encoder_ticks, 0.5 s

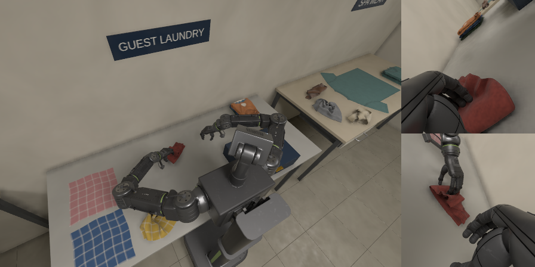R joints 87 58 -93 121 77 -49 14, 468 -128 161, 0 0 -100, 61 79 0, 37, tips 13 15 105, 18 64 105, 3 64 105, -11 65 102, -23 66 92. L joints 66 49 -94 90 118 -23 -56, 532 123 21, 12 -25 -96, -40 87 -28, 49, tips 13 -7 104, 18 -68 105, 3 -70 105, -11 -69 102, -23 -69 92. Torso joints 715. Base. Camera -147 306 1116, 54 -34 -77, -48 -88 5
3034,2711,989,3420,2926,1485,2203,37,13,15,105,18,64,105,3,64,105,-11,65,102,-23,66,92,2795,2609,982,3071,3394,1782,1416,49,13,-7,104,18,-68,105,3,-70,105,-11,-69,102,-23,-69,92,715,0,0,2048

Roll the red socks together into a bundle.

3034,2711,989,3418,2927,1485,2202,37,13,14,104,18,64,105,3,64,105,-11,65,102,-23,66,92,2735,2599,1047,3051,3444,1780,1335,33,12,-14,104,18,-59,105,3,-60,105,-11,-60,102,-24,-57,92,714,0,0,2048
